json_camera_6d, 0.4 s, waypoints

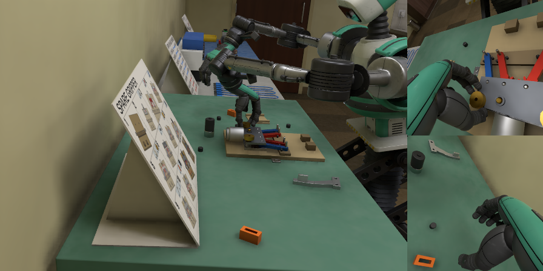R 50 -196 1461, -5 93 36, -86 14 -48, 67, tips 15 6 125, 21 88 126, 4 88 126, -12 88 122, -28 90 109. L 132 -39 1263, -5 94 35, -77 19 -61, 32, tips 15 -24 124, 24 -71 126, 6 -71 126, -10 -41 61, -22 -39 55. Base. Camera 446, 5 -94 -35
{"right": {"position": [0.050, -0.196, 1.461], "rotation": [0.502, 0.334, -0.798, -0.864, 0.140, -0.484], "gripper": 0.067, "thumb": [0.015, 0.006, 0.125], "index": [0.021, 0.088, 0.126], "middle": [0.004, 0.088, 0.126], "ring": [-0.012, 0.088, 0.122], "little": [-0.028, 0.090, 0.109]}, "left": {"position": [0.132, -0.039, 1.263], "rotation": [0.640, 0.297, -0.709, -0.767, 0.187, -0.614], "gripper": 0.032, "thumb": [0.015, -0.024, 0.124], "index": [0.024, -0.071, 0.126], "middle": [0.006, -0.071, 0.126], "ring": [-0.010, -0.041, 0.061], "little": [-0.022, -0.039, 0.055]}, "base": [0.000, 0.000, 0.000]}

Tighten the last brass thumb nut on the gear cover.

{"right": {"position": [0.050, -0.196, 1.461], "rotation": [0.502, 0.334, -0.798, -0.864, 0.140, -0.485], "gripper": 0.066, "thumb": [0.015, 0.006, 0.124], "index": [0.021, 0.087, 0.126], "middle": [0.004, 0.087, 0.126], "ring": [-0.012, 0.088, 0.122], "little": [-0.027, 0.090, 0.109]}, "left": {"position": [0.133, -0.039, 1.264], "rotation": [0.892, 0.202, -0.404, -0.448, 0.289, -0.846], "gripper": 0.032, "thumb": [0.016, -0.024, 0.124], "index": [0.024, -0.071, 0.126], "middle": [0.005, -0.070, 0.126], "ring": [-0.010, -0.041, 0.063], "little": [-0.022, -0.039, 0.057]}, "base": [0.000, 0.000, 0.000]}
